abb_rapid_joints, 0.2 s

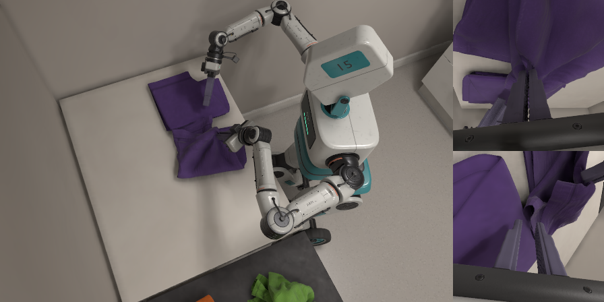R joints 98 67 -97 99 -50 57 -145, 505 -191 878, 20 72 -67, 17 64 75, 21. L joints 100 33 -89 123 -110 64 -128, 455 -23 893, 46 -45 -77, 71 71 0, 3. Torso joints 209. Base. Camera 560 737 2243, -8 -45 -89, -100 6 6
T_ROB_R: MoveAbsJ [97.9,66.9,-97.0,99.1,-49.6,56.5,-144.6], vmax, fine, tool0;
T_ROB_R: g_MoveTo 21.5;
T_ROB_L: MoveAbsJ [100.0,33.0,-88.6,122.5,-109.6,64.1,-128.4], vmax, fine, tool0;
T_ROB_L: g_MoveTo 3.5;
Set_torso [209.5];
Set_base [0.0,0.0,0.0];

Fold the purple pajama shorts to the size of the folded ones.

T_ROB_R: MoveAbsJ [101.5,67.1,-99.5,99.7,-50.4,56.4,-141.4], vmax, fine, tool0;
T_ROB_R: g_MoveTo 25.5;
T_ROB_L: MoveAbsJ [99.6,30.8,-89.7,122.7,-111.8,64.0,-125.7], vmax, fine, tool0;
T_ROB_L: g_MoveTo 1.9;
Set_torso [210.4];
